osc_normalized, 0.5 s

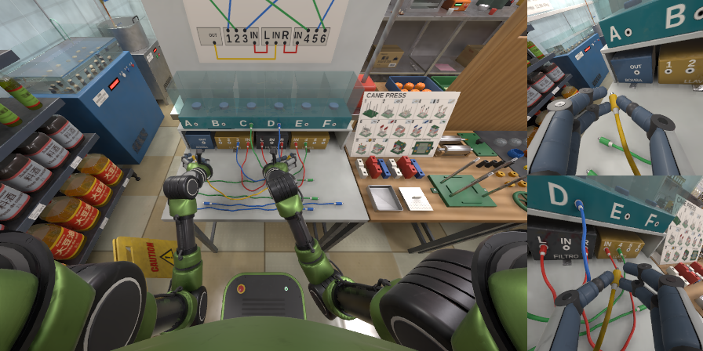R 578 -97 952, 82 -46 -34, -32 -86 40, 8, tips 0 -10 145, 12 20 146, -12 10 145. L 582 284 947, 82 45 -35, 31 -86 -39, 8, tips 0 10 145, 12 -19 147, -12 -11 146. Base. Head 0 55. Camera 104 0 1503, 57 0 -82, 0 -100 0

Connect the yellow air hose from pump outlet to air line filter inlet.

[0.378, 0.309, -0.118, 0.006, 0.010, 0.546, 1.00, 0.000, 0.000, 0.000, 0.000, 0.000, 0.000, 0.000, 0.000, 0.000, 0.323, 0.059, -0.156, 0.001, -0.006, -0.538, 1.00, 0.000, 0.000, 0.000, 0.000, 0.000, 0.000, 0.000, 0.000, 0.000, 0.000, 0.000, 0.000, 0.000, 0.000]
